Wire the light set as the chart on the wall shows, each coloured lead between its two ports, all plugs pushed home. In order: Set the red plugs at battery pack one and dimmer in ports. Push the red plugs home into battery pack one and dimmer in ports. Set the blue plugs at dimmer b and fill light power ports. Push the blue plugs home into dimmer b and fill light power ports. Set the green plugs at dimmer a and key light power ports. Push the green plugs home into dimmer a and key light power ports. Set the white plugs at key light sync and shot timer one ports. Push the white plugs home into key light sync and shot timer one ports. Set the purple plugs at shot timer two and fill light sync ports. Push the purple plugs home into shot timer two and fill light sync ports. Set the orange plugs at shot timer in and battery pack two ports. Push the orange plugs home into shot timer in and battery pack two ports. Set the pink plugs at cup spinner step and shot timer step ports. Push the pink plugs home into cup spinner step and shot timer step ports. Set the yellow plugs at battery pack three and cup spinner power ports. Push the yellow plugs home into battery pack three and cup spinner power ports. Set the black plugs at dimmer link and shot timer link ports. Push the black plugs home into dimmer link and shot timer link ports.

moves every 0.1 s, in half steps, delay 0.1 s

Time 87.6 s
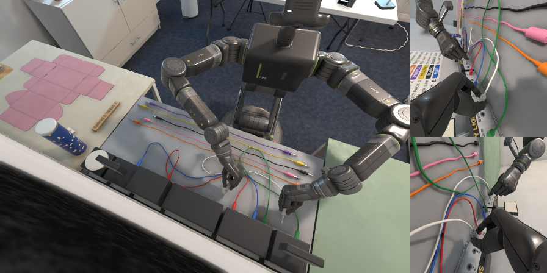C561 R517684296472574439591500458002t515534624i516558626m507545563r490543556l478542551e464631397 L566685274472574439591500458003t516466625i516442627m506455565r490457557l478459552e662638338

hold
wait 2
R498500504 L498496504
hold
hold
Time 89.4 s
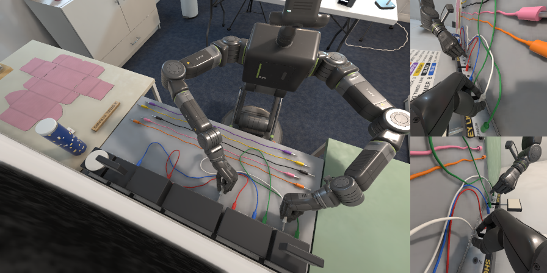C561 R511689293473574439592500460002t515534624i516558626m507544565r490542557l478542552e464634397 L567689267471576441590500456003t516466625i516442627m506455565r490457558l478459553e656642335

R496498491 L496498491
R496496491 L496496491
R496496491 L495496493
L497498496
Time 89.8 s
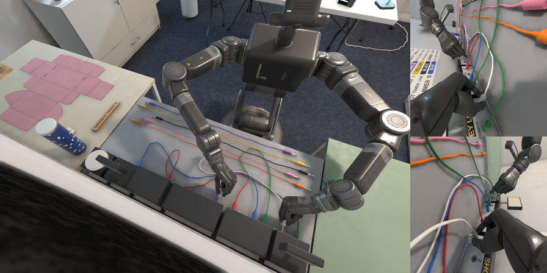C561 R510689290473574439592500460002t515534624i516558626m507544565r490542557l478542552e465635395 L566689264471576441590500456003t516466625i516442627m506455565r490457558l478459553e653643335

L500498500
hold
hold
hold
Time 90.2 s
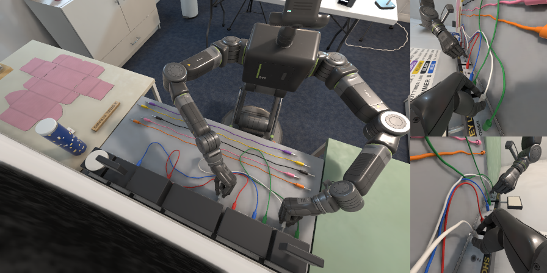C561 R509689290473574439592500460002t515534624i516558626m507544565r490542557l478542552e465636395 L566689264471576441590500456003t516466625i516442627m506455565r490457558l478459553e653643335

R499498502 L499498502
R498498499t501511496i502488496 L498498499t500489496i502514495
R497498496t501513496i502487496m500501499l501500500 L497496496t500488496i502515495m500500499r500500499l501499499
R496498494r499501499 L496496494m500500498
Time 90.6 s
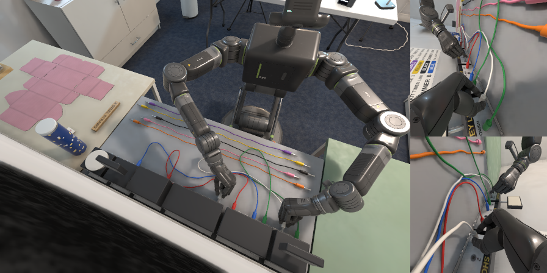C561 R509689289473574439592500460001t515535624i516558626m507544565r490542557l478542552e465636395 L565689263471576441590500456002t515466625i516443626m506455565r490457558l478459553e652643334

R496498491m500501498 L496498491t501487496r500500498l500499499
R494498490t501514496i502486495l500500499 L494498490t501485495i503515494l500500499
R494498490t501516495i503483494 L495498488t501483494i503517493
R496498494t501519493i503481492 Lt501480493i503520492
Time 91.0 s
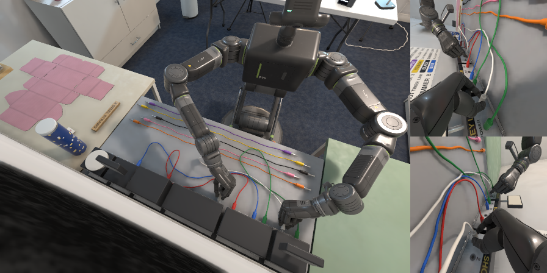C561 R508689287473574439592500460001t516535624i516558626m507545563r490543556l478542551e466637394 L564689261471576442590500456002t516466624i516443626m506455563r490457556l478458551e650644334

Rt502521492i504479491 Lt501478492i504522491m500500499
Rt502524491i505477490 Lt501476491i505524489r500499500
Rt502526489i505475488 Lt501474489i505527487
hold
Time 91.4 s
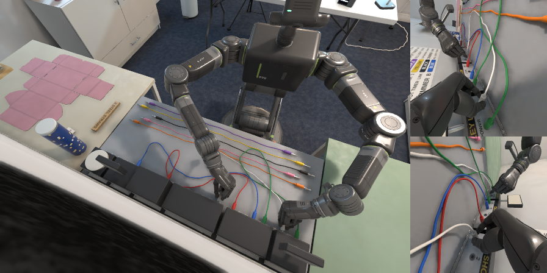C561 R508689287473574439592500460001t516535624i516557626m507545563r490543556l478542551e466637394 L564689261471576442590500456002t516466624i516444626m506455563r490457556l478458551e649644334

Rt502525490i505476489 Lt502475490i505525488
Rt501512496i502488496 Lt500488496i501513495
R499498502t500499500i500500501 L499498502t500501500i499500500
Rt500499500i500501500 Lt500501500i500499500
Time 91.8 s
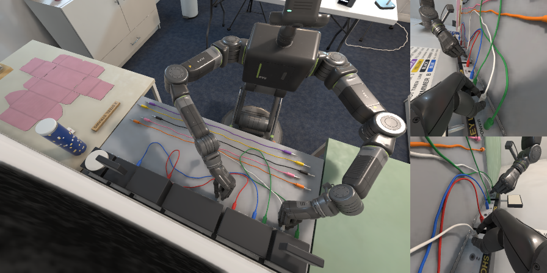C561 R508689287473574439592500460002t516534624i516559626m507545563r490543556l478542551e466637394 L564689261471576442590500456003t516467625i516443626m506455563r490457556l478458551e650644334

R498498504t500498500i500501499 L501498503t500501500i500499500
R502498505t500498500i500501499 L502498505t500502500i500498500
R503498508t500497500i500502500 L503498508t500503500i500497500
R504498513t499496500i499505500m500501503r500500503l500499501e499492502 L505498512t500505500i499494499m500500502r500500503l500501501
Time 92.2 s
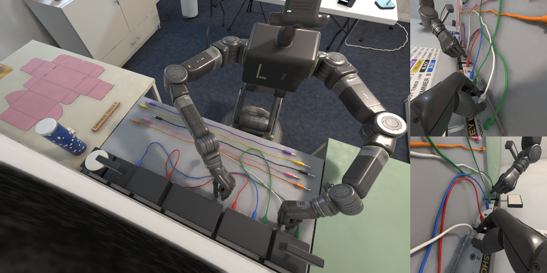C561 R508689287473574439592500460006t516532624i516560626m507545563r490543556l478542551e466637394 L564689261471576441590500456006t516469625i516441626m506455563r490457556l478458551e650644334

R508500520500502500500t499498500i499504500m500498507r500498506l501498505e498486504 L511498519497498501500t499503500i499495499m500501507r500502506l501502505
R512500524i500502500m500496506r500499504l501499504e497486505 L512498524497496501500t499499500i499498500m500501505r500501503l500501504
R511500526500502500500m499499506r500497504l500499503 L512502524497496501500m500502505r500502505l500501503
R508498520m499501504r500498504l500500502 L508500520i500501500m500502504l500500502
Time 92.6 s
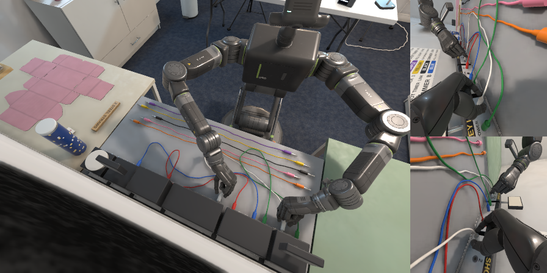C561 R510689292472574439591500459009t515529625i515565626m507543570r490541562l478540555e465633396 L567689266472575439591500458010t515471625i515436626m507457569r490458561l478460555e656643335

Ri500499499m499501504 Lr500502503
Rl501500502 L500498504499500502500m500500502r500500502l501500502
Rr500501502 Lm500499502r500500502
Rm500500501l500500502 L501498503500500500500l500500502
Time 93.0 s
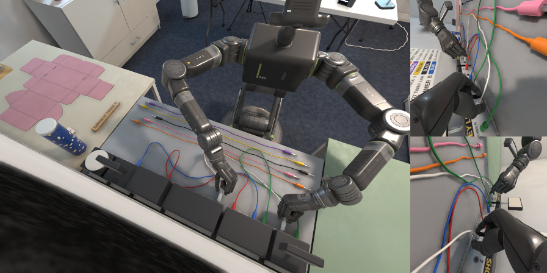C561 R511690293472574439591500459009t515529625i516564625m506543574r490540565l479539558e464633396 L567690267472574439591500458008t515470625i515436626m507458572r490460565l479460558e658643336

Rt500501500i499501500l500500502 Lt500499500i500502500m499499502
R501498503t500505500i500497500 Lt500494500i501506500
R500498500t500505500 L500498500m500499501l501501501
Rt500505500i500496500 L498498499t500494500i501506500
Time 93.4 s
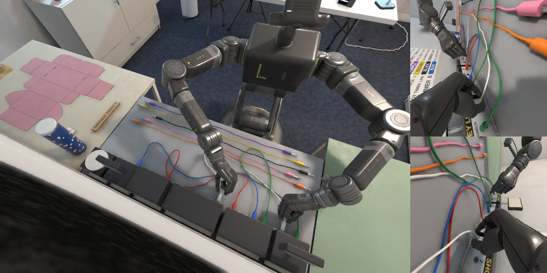C561 R511690293472574439591500459004t515533625i516562625m506543574r490541566l478539559e464633396 L567690267472574439591500458002t515466625i516441626m506457574r490460566l478461559e658643336

R500498500t500505500i500496500 L498498499t500495500i501506500
R500498500t500505500i501496500 L498496499t500495500i501506500
R498498499t500505500i501496500 Li500503500
R499498497t500505500i501496500 L497498496t500493498i501508498
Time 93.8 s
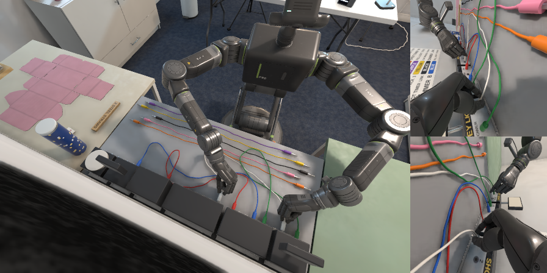C561 R510690292472574439591500459000t515538625i516558625m506543574r490541566l478539559e465634396 L567690266472574439591500458000t515462625i516444627m506456574r490460566l479461560e657643336

R496498494t500502499i500499499 L495498493t501487496i502515495m500500497r500500497l500499498
R495498488t500507497i501494497m500500499r500500498l501500499 L493498487t501481494i503519493l501500497e480498495
R490500484t499512495i501489496m500500497r500500497l501500497 L493498483t501481493m500500497r500500497l501500497
R488498480t499515494i502487495 L491498478t500480493m500500497r500500497l501500497
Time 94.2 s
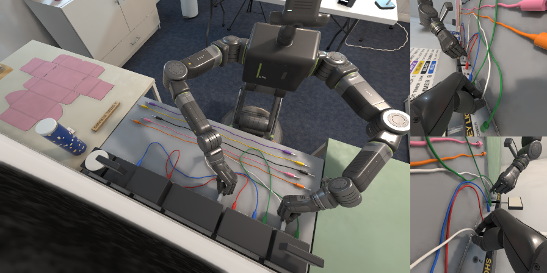C561 R510690291473575439591500459000t518539624i517556625m506544573r490541565l479539558e466634395 L566689265472575440591500458000t517463626i518448626m506456571r490460563l479461557e655643335

R485498477m500500497r500500497l501500497 L490500475i501517493m500500497r500500497
R484500474m500500497r500500497 L490500475
R487500478t499514495m500500497r500500497l500500498 L492498476t499479493i500517493m500500497r500500497l500500498
R487498478m500500497r500500497l500500498 L492498476
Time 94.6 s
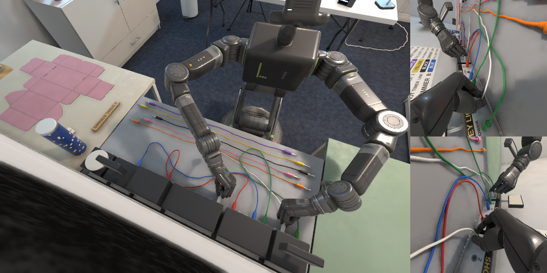C561 R509689288473575440591500459000t519539624i518555624m506544569r490540561l479540555e467636393 L565690262472575440591500458000t520463626i521450625m506456568r490460560l479461554e651644334

R486500475 L491498473t497478493i499516493m500500497r500499497l500500498
R484500474m500500497r500501497l500501498 L492498471
L493496470m500500497l500499499
R486500479m500500497r500501498l500501498 L495496475
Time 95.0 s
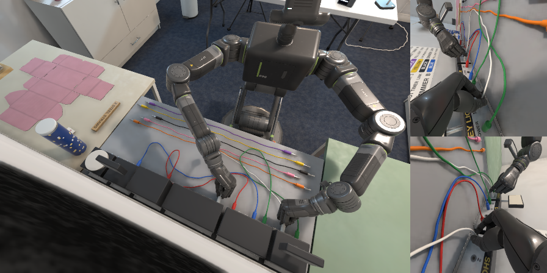C561 R509689288473575440591500459000t520538625i518554624m506544566r490541558l478540552e468637393 L564690262472576441591500457000t521463626i519450625m507456564r491459557l479460552e649645334

R488502487 L500496482m500499498r499499499l500499499
R492502494m500501498r500501499l500501499 L504496488
R493500496e498488504 L504496493
R495500497 L503496495i501516493r500498499l500499499
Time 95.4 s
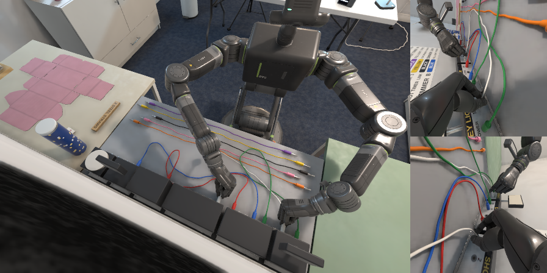C561 R509689288473575439591500459000t519539624i518555624m506545563r490542557l478542551e467636393 L564690263472575440591500458000t520463626i519450625m506455562r490459557l478459551e651645334

Rr500501499
L502494492
hold
Ri501489496m500500499 Lt498479493
R496498500t498512496i501492497m500500501r500500501l500500501 L502492496t498483494i502514494m500500501r500500501l500500501
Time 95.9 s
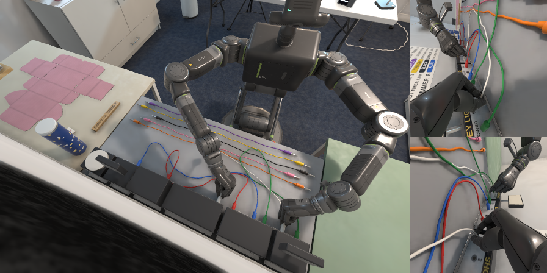C561 R509689288473575439591500459000t519539624i517555624m506545563r490543556l478542551e467635394 L565690263472575440591500458000t518461626i517449626m506455562r490457556l478458551e652645334

R501498507t497503498i499499499m500500502r500499504l500500503 L504490505t498495497i501502498m500501506r500502504l500501503
R504486518t497493500i498507501m500499506r500497505l501498506 L509480513t498507498i499489500m500499508r500503508l501502507
R508466529499502502500t498490500i498509501m500499509r500499505l501498506 L511466523t498511499i499487500m500501509r500501505l501502505
R502448548499508502500t499489501i499509501m500499508 L514448539500494500500t498512499i499488499m500501506r500500503e534456513
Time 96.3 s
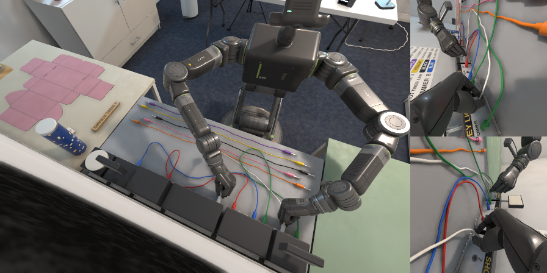C561 R509688290472575439591500459001t516536624i516560625m506544567r490540561l478540556e465632396 L566689264472574439591500458000t516464624i516442625m507455569r490460562l478460556e656642335

R488446568500514500500t499495500i499504500m500500505r500500502l500499503 L518446554500486500500t499506500i499494500r500500502l500500502
R469456579501522498500r500500502 L515452559500476500500i499498500
R454470582501528498500r500500502 L508466560501470498500r500500502l500500502
R450480576500530500500r500500502 L504478554501470498500t500499500i500501500r500500502e506408523
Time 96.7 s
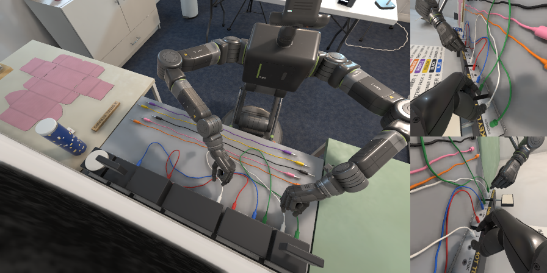C561 R505678305465574443585500447011t515529624i515565625m506544574r490541564l478539559e457626409 L570678275480574436596500470012t515472624i515434625m507457574r490459564l478461558e665627340

R452484568500528500500 L505486547500472500500e496414525
R456488565500528500500 L506488546502472501500e490436520
R452492572500530500500 L506494550503470499500e498468513
R446496580502532501500 L507496553502468501500
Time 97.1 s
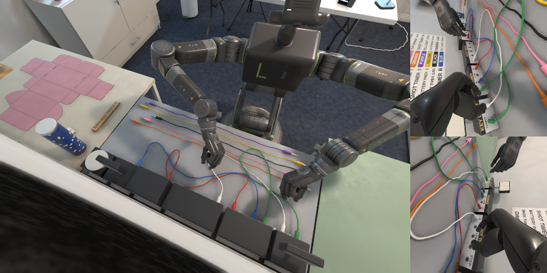C561 R494675320454574452572499430011t515529624i515566625m506544574r490541565l478539560e451627423 L571675285494574433600499491011t515472624i515434625m507457574r490459566l478461559e664613345

R444496584502532501500 L505494552499466502500
R444498584500534500500 L505496552499464502500
R443498581500534500500e485512569 L505498552500466500500
R443500581502532501500e490512569 L505498552500466500500
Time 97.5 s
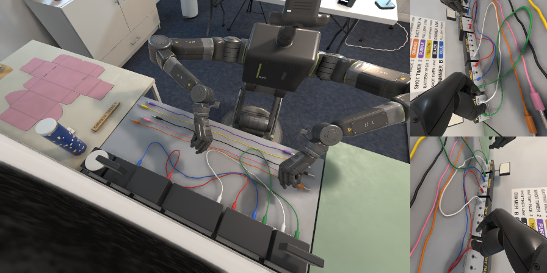C561 R481675338443574464553499415011t515529624i515566625m506544574r490541565l478539560e446631439 L573675296511574434599500516011t515472624i515434625m507457574r490459566l478461559e665615344

R443500581502532501500e492518570 L507500553500466500500
R442500583502534501500 L507502553500466500500
R442500583502534501500 L508500551500466500500
R442500583500534500500 L510500552500466500500e447478493
